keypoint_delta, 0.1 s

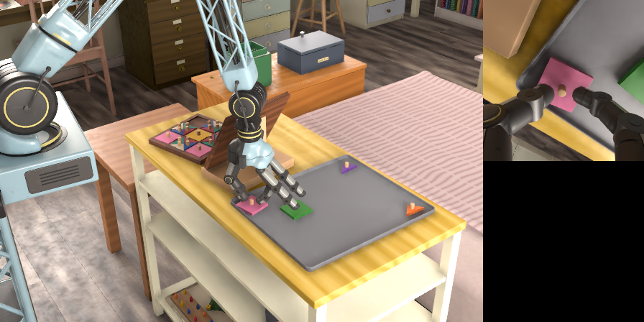R -8 943 1409, 0 100 0, 94 0 -34, 21, tips 0 -23 175, 30 126 156, 0 21 178, -30 126 156. Base. Camera 983, -2 51 86, 100 4 0

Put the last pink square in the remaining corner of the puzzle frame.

R500503500504501499495501502t500500500i500502498m500500500r500502497 B500500500
